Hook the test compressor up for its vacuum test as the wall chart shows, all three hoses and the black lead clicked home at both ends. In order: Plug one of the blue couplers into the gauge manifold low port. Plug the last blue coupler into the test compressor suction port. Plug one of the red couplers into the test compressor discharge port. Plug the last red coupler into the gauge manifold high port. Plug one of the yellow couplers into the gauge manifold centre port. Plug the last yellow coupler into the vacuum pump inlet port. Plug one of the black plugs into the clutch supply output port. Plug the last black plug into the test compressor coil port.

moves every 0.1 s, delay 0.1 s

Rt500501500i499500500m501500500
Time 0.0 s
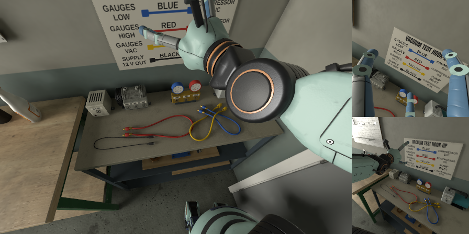C555 R497536336458508590590511541142t500418647i571541647m429541647e568510207

R507500506t500512500i490494500m510494500
R518499514
R518500514t500511499i491495499m509495499
R509501507t500507499i491495499m509495499
Rt500506500i490495500m510495500
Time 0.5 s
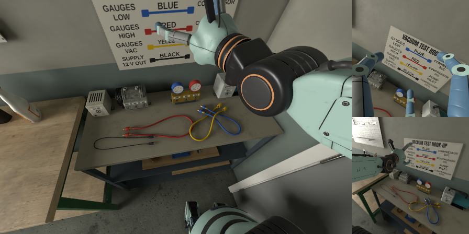C555 R503536340458508590590511542119t500432646i559534647m441534647e562509206

Rt500505500i490494500m510494500
Rt500506500i489494500m511494500
Rt500507500i490494500m510494500
Rt500508500i490494500m510494500
Rt500508500i490494500m510494500 B499502500
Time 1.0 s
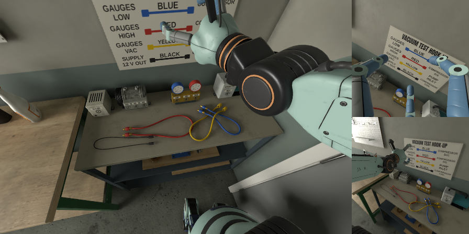C555 R503536340458508590590511541089t500442647i543525647m457525647e562509206

Rt500508500i490494500m510494500 B496506500
Rt500509500i490494500m510494500 B493512500
Rt500509500i490494500m510494500 B489518500
Rt500512500i490494500m510494500 B486524500
Rt500512500i489494500m511494500 B483528500
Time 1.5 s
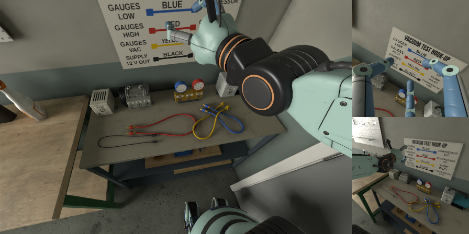C555 R503536340458508590590511541058t500456647i529517647m471517647e562509206

Rt500512500i489494500m511494500 B481531500
Rt500512500i495497500m505497500 B480534500
Rt500512500i495497500m505497500 B479535500
Rt500512500 B479534500
Rt500503498i492495497m508495497 B480532500
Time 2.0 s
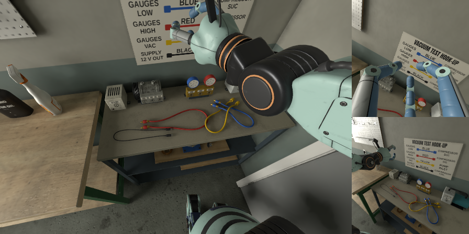C555 R503536340458508590590511541030t500475647i519511647m481511647e562509206

Rt500511495i482489491m518489491 B482530500
Rt500504499i495497498m505497498 B484528500
Rt500510498i492495496m508495496 B486524500
Rt500497503i511506505m489506505 B489518500
B493512500
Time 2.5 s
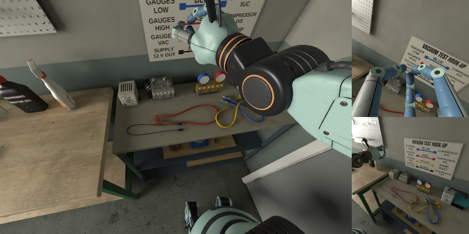C555 R503536340458508590590510541007t500484644i509505642m491505642e563509206

B496506500
hold
hold
hold
hold
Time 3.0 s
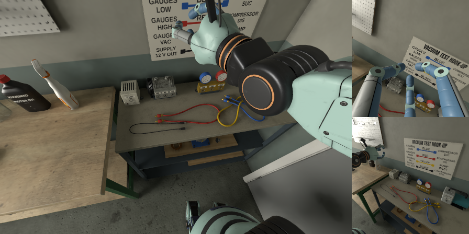C555 R503536340458508590590511541026t500479646i518510647m482510647e562509206

hold
hold
hold
hold
R500499502
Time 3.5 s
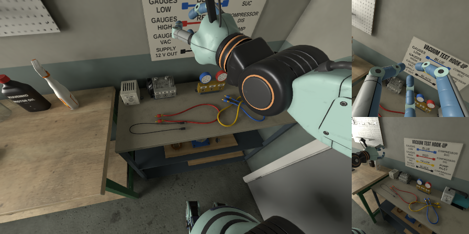C555 R503536340458508590590511541026t500479646i518510647m482510647e562509206

R500497507502500498500
R501494514504500497500
R501492522505500496500
R502491529507500494500
R503490535508500492500
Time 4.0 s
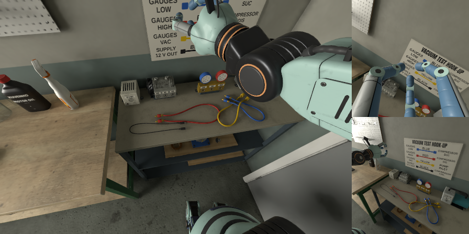C555 R504532350458503591591501542026t500479646i518510647m482510647e557507214

R504491539509500491500
R505493544510499490500
R507498549510497488500
R511504552509496487500
R514511553508495486500
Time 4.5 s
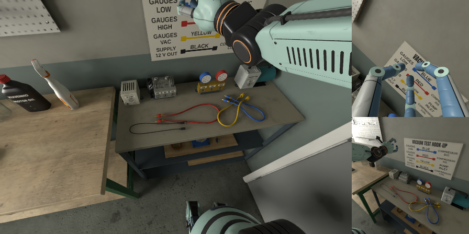C555 R507530375454498589586475544026t500479646i518510647m482510647e549506237

R518519553507494485500
R524529552505493485500
R530540550503492484500
R536549545501491484500
R542558538499490484500
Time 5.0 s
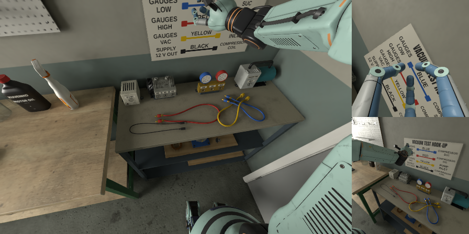C555 R521548402441507581567448553026t500479646i518510647m482510647e551515270

R549566531496490485500
R554571523493491486500
R559575514492491486500
R560575505490491487500
R561574497489492488500
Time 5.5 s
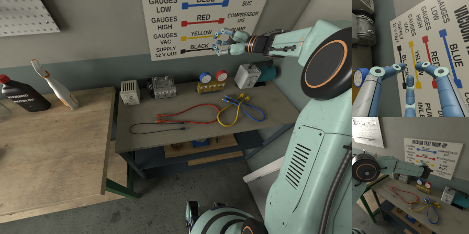C555 R551589412432534566540442571026t500479646i518510647m482510647e567536294

R559571490488493490500
R557567485488494491500
R551559482488495492500
R545551480489497494500
R538543480491497495500
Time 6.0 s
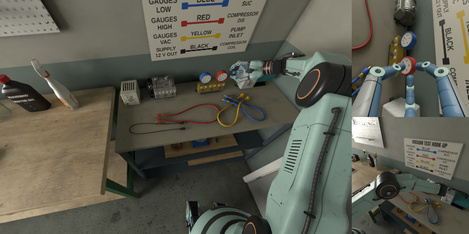C555 R581624403433556548523454586026t500479646i518510647m482510647e584555302

R530533484493497496500
R522524488494499497500
R512513492496500498500
R504505496
hold
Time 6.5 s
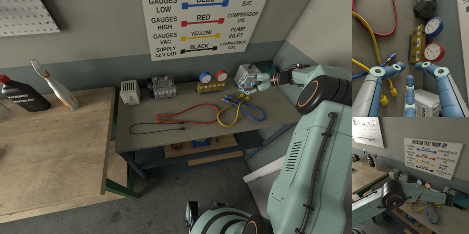C555 R591635397434563541519461590026t500479646i518510647m482510647e589561303

R500500501
hold
hold
R501504500500499500500
R503509500500498500500
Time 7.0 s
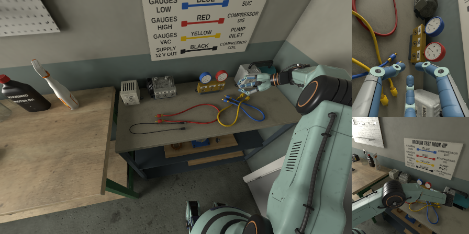C555 R591636397434563541518461590026t500479646i518510647m482510647e590562304

R507519502500497499500
R511528503500495499500
R512533503499494500500
R512533502499495500500
R509526502500496500500
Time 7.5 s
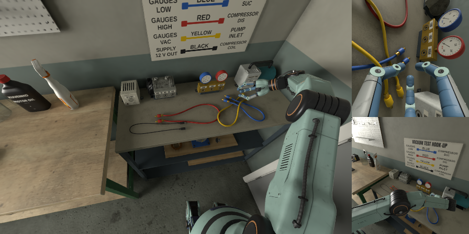C555 R596650398431564534510462592026t500479646i518510647m482510647e595582307

R505518501
R502509501
R501502500500500500500
hold
hold
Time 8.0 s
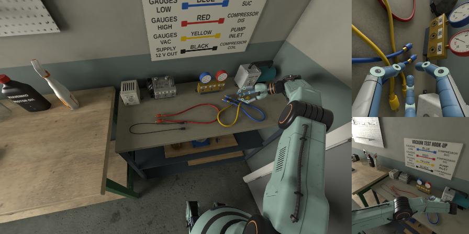C555 R598655398431564533508462592026t500479646i518510647m482510647e596589308

R497502503t500503500i497499500m503499500
R493504505t500510500i495498500m505498500
R489505506t500505500
R487505507500501500500t500505500i495497500m505497500
R486507508t500503500i496497500m504497500
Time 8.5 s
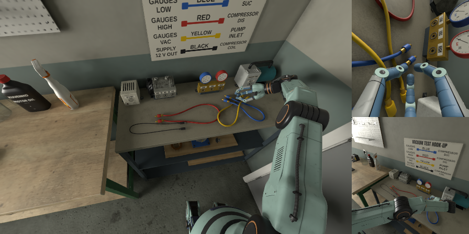C555 R594657401431564533509462592015t500486646i514508647m486508647e594590309

R488507508501501499500t500504499i496497498m504497498
R491507506t500512495i486492492m514492492
R494507503t500504498i494497497m506497497
R496509502t500507496i490494494m510494494
R497509502t500496502i505503503m495503503
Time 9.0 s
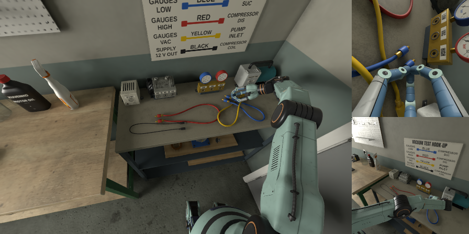C555 R589661404432565534509461592000t500492645i507504644m493504644e592592311

R499506503t500500501i501501501m499501501
R501505504t500501500i498499499m502499499
R504505508t500505498i491495495m509495495
R505504509t500494503i502501502m498501502e503558498
Rt500492504i503501502m497501502e502552496
